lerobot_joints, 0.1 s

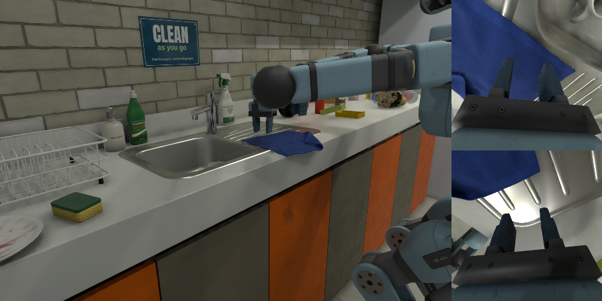R joints 95 8 -101 79 -83 81 2, 622 40 1010, 0 0 -100, 93 -37 0, 39. L joints 81 54 -86 103 85 -89 -26, 587 331 989, -1 1 -100, 96 27 -1, 40. Torso joints 296. Camera -126 1160 1228, 72 -64 -28, -67 -74 -4
{"right_j1.pos": 95.0, "right_j2.pos": 8.1, "right_j3.pos": -101.0, "right_j4.pos": 79.0, "right_j5.pos": -83.2, "right_j6.pos": 80.8, "right_j7.pos": 1.8, "right_grip.pos": 41, "left_j1.pos": 81.3, "left_j2.pos": 54.4, "left_j3.pos": -85.5, "left_j4.pos": 102.8, "left_j5.pos": 84.6, "left_j6.pos": -89.2, "left_j7.pos": -25.9, "left_grip.pos": 42, "t1.pos": 295.5}

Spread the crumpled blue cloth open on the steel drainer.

{"right_j1.pos": 94.5, "right_j2.pos": 7.0, "right_j3.pos": -101.0, "right_j4.pos": 77.5, "right_j5.pos": -83.4, "right_j6.pos": 80.7, "right_j7.pos": -0.6, "right_grip.pos": 41, "left_j1.pos": 82.4, "left_j2.pos": 51.7, "left_j3.pos": -86.9, "left_j4.pos": 97.7, "left_j5.pos": 85.1, "left_j6.pos": -88.0, "left_j7.pos": -36.7, "left_grip.pos": 42, "t1.pos": 295.6}
